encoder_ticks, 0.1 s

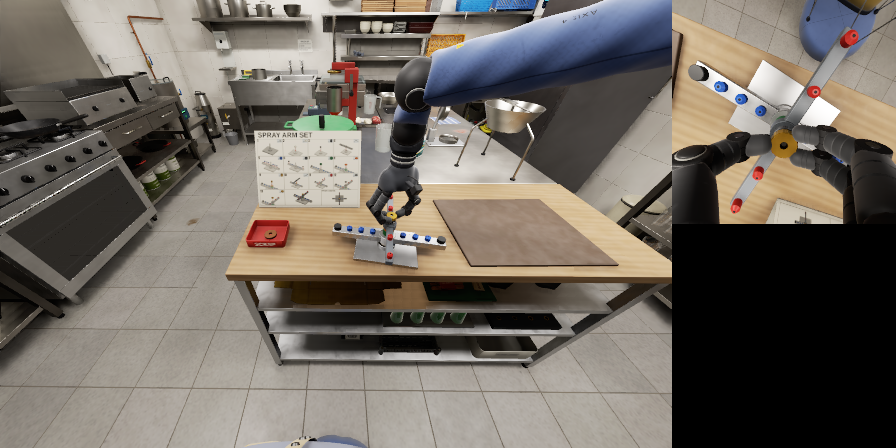R joints 123 28 -116 114 -70 23 59, 684 -96 980, -1 0 -100, -41 91 0, 20, tips 0 -25 159, 15 18 160, -15 18 160. Torso joints 585. Base. Camera 140 6 1410, 75 9 -65, 12 -99 0
3451,2371,724,3347,1254,2307,2714,20,0,-25,159,15,18,160,-15,18,160,585,0,0,2048

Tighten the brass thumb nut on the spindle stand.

3437,2380,747,3349,1235,2296,2985,5,0,-15,154,15,10,157,-15,10,157,584,0,0,2048
